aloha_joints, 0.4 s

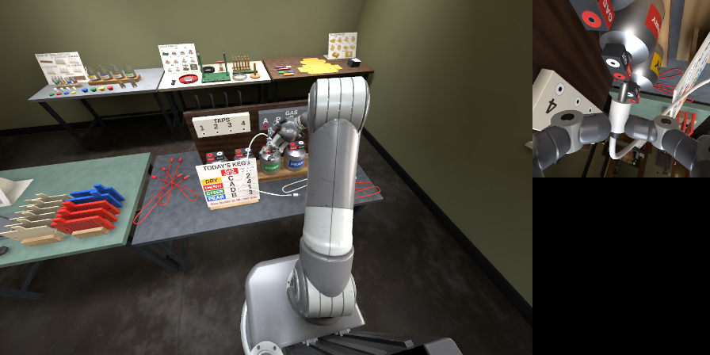R joints 10 34 -13 94 -92 -77 -26, 712 -7 1104, 37 67 -64, -93 27 -25, 10, tips 0 -21 157, 30 95 176, 0 12 161, -30 95 177. Torso joints 803. Base. Camera 16 141 1667, 62 -12 -77, -19 -98 0
[0.171, 0.595, -0.225, 1.640, -1.599, -1.349, -0.462, 0.07, 0.000, -0.021, 0.157, 0.030, 0.095, 0.176, 0.000, 0.012, 0.161, -0.030, 0.095, 0.177, 0.803, 0.000, 0.000, 0.000]

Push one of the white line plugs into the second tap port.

[0.244, 0.662, -0.062, 1.724, -1.194, -1.291, -0.590, 0.00, 0.000, -0.007, 0.150, 0.030, 0.095, 0.177, 0.000, -0.011, 0.145, -0.030, 0.095, 0.176, 0.803, 0.000, 0.000, 0.000]
